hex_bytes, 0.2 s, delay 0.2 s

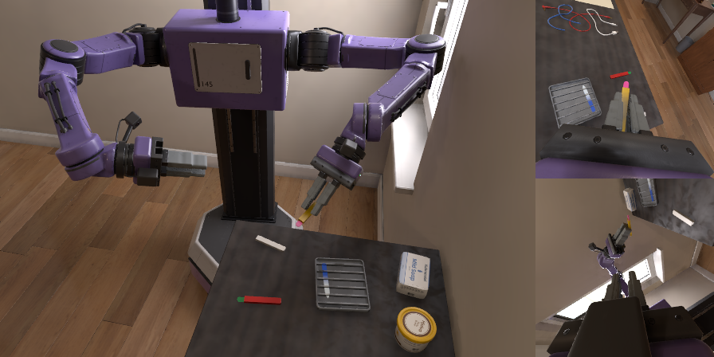R -140 479 607, 95 25 17, -29 92 25, 16. L 84 574 587, -55 65 -52, -78 -19 59, 13. Camera 735, -1 65 76, 100 1 0

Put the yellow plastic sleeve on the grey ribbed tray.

800800800800800800D4874D6219339528267FCFFF
